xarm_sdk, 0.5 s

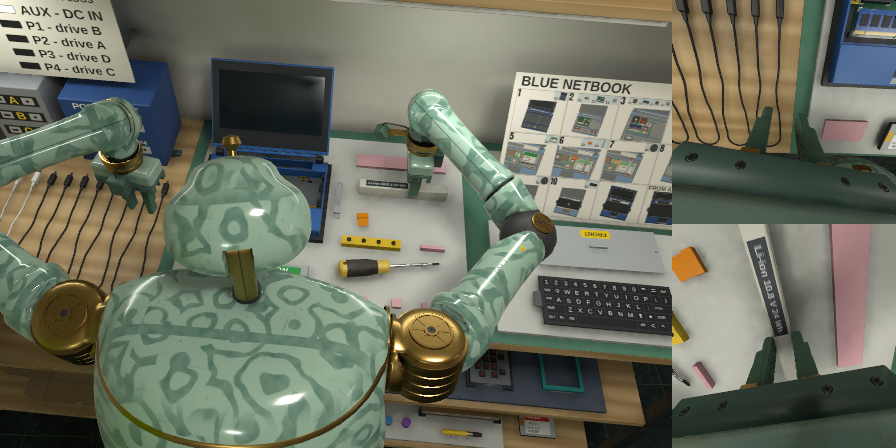R 589 -250 885, 1 0 -100, 100 0 1, 22. L 422 272 957, 2 -1 -100, -18 -98 1, 29. Base. Camera -246 -124 1842, 60 3 -80, 8 -100 3
right.set_servo_cartesian([589.0, -250.0, 885.0, 179.6, 0.1, 90.0])
right.set_gripper_position(168)
left.set_servo_cartesian([422.0, 272.0, 956.8, 179.6, -1.0, -10.2])
left.set_gripper_position(224)
base.move(0.0, 0.0, 0.0)

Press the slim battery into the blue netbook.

right.set_servo_cartesian([591.3, -230.5, 927.5, 179.6, 0.2, 90.0])
right.set_gripper_position(0)
left.set_servo_cartesian([422.1, 272.1, 956.8, 179.6, -1.0, -10.2])
base.move(0.1, 0.1, 0.0)
